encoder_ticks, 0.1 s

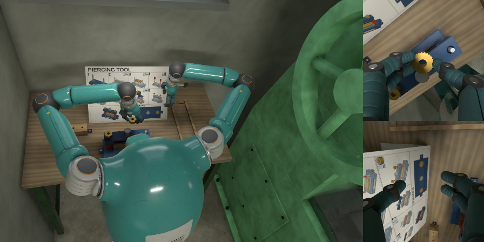R joints 96 77 -74 122 94 -83 -107, 419 -221 204, 20 0 -98, -97 11 -20, 54, tips 0 -36 146, 12 34 147, -12 35 147. L joints 93 38 -59 122 88 -92 145, 326 -21 207, 15 -18 -97, -75 -66 1, 25, tips 0 21 145, 12 -20 147, -12 -20 146. Torso joints 485. Base. Camera -430 243 1216, 52 -37 -77, -38 -91 18
3135,2925,1210,3434,3119,1107,825,54,0,-36,146,12,34,147,-12,35,147,3112,2476,1377,3442,3054,1000,3699,25,0,21,145,12,-20,147,-12,-20,146,485,0,0,2048

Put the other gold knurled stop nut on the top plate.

3135,2924,1210,3433,3119,1107,825,54,0,-36,146,12,34,147,-12,35,147,3119,2418,1364,3466,3040,1014,3707,10,0,5,139,12,-6,142,-12,-8,142,485,0,0,2048
